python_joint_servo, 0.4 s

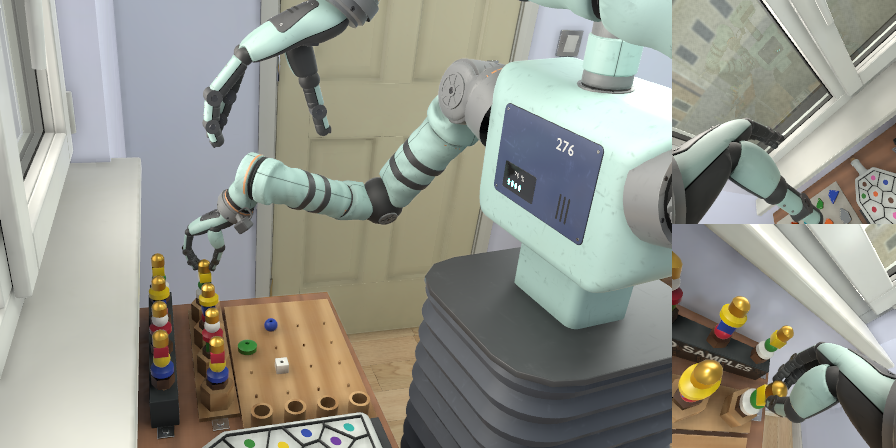R joints 12 30 -2 110 41 -108 80, 459 -370 125, 0 1 -100, 83 -56 -1, 15, tips 13 26 104, 20 53 105, 5 54 105. L joints 124 57 -83 100 121 -98 100, 482 83 530, 0 0 -100, -100 0 0, 81, tips 13 10 103, 18 -89 104, 3 -90 105. Torso joints 312. Base. Camera 637 590 705, -36 -82 -45, -93 37 8
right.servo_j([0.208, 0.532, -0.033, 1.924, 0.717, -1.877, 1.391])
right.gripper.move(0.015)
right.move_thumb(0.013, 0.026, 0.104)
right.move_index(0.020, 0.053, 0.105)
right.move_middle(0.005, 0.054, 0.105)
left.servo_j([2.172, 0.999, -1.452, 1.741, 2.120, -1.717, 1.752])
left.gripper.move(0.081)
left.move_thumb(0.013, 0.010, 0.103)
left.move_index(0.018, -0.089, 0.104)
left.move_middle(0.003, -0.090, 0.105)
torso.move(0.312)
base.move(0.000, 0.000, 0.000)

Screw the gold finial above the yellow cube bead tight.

right.servo_j([0.312, 0.283, 0.033, 1.840, 0.495, -2.227, 1.779])
right.gripper.move(0.000)
right.move_thumb(0.013, 0.041, 0.099)
right.move_index(0.019, 0.047, 0.103)
right.move_middle(0.005, 0.044, 0.101)
left.servo_j([2.173, 0.999, -1.452, 1.744, 2.121, -1.717, 1.755])
